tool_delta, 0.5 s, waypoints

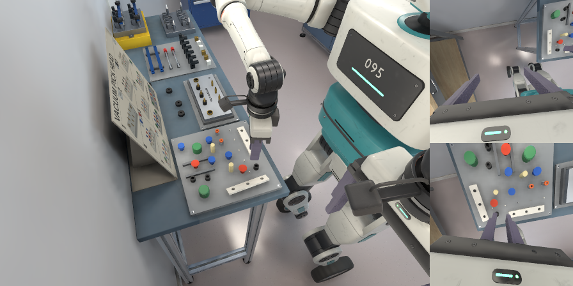R 90 588 435, 0 100 1, 5 -1 100, 26. L 204 404 114, 0 100 0, -30 0 95, 128. Base. Camera 653, -3 78 62, 100 4 0

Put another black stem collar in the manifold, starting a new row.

R490485506501500500500 L500500500500500500500 B500500500
